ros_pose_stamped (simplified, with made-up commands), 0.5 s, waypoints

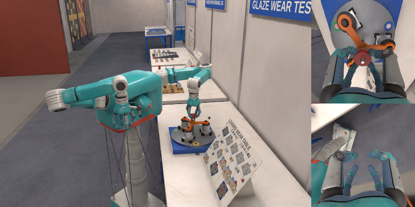R 343 -330 333, 0 0 -100, -40 -92 0, 38, tips 0 -26 123, 26 0 123, 0 26 123, -25 0 123. L 360 219 193, -1 2 -100, 1 100 2, 35, tips 0 24 122, 25 0 123, 0 -25 123, -24 0 122. Base. Camera 1217 -1003 897, -64 66 -38, 73 69 -4
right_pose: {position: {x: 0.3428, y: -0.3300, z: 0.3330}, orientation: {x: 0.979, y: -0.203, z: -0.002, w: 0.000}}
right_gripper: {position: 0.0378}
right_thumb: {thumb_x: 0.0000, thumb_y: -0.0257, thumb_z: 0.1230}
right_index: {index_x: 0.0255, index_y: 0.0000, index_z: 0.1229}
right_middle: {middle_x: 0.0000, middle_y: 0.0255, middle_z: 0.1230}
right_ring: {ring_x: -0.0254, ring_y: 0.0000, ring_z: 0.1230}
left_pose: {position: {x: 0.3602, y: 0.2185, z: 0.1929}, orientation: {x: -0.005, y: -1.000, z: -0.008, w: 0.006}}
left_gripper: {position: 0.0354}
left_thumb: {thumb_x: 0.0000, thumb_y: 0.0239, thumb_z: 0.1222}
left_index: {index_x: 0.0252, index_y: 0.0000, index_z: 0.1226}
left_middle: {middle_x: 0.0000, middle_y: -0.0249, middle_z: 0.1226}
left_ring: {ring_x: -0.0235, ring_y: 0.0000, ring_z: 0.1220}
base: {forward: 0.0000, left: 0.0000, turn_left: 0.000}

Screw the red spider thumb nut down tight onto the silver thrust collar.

right_pose: {position: {x: 0.3434, y: -0.3290, z: 0.3327}, orientation: {x: 0.979, y: -0.203, z: 0.002, w: 0.002}}
right_gripper: {position: 0.0376}
right_thumb: {thumb_x: 0.0000, thumb_y: -0.0251, thumb_z: 0.1234}
right_index: {index_x: 0.0257, index_y: 0.0000, index_z: 0.1229}
right_middle: {middle_x: 0.0000, middle_y: 0.0251, middle_z: 0.1232}
right_ring: {ring_x: -0.0251, ring_y: 0.0000, ring_z: 0.1231}
left_pose: {position: {x: 0.3606, y: 0.2187, z: 0.1935}, orientation: {x: -0.382, y: -0.924, z: -0.006, w: 0.008}}
left_gripper: {position: 0.0204}
left_thumb: {thumb_x: 0.0000, thumb_y: 0.0107, thumb_z: 0.1164}
left_index: {index_x: 0.0026, index_y: 0.0000, index_z: 0.1125}
left_middle: {middle_x: 0.0000, middle_y: -0.0024, middle_z: 0.1126}
left_ring: {ring_x: -0.0035, ring_y: 0.0000, ring_z: 0.1130}
base: {forward: -0.0002, left: 0.0000, turn_left: 0.000}
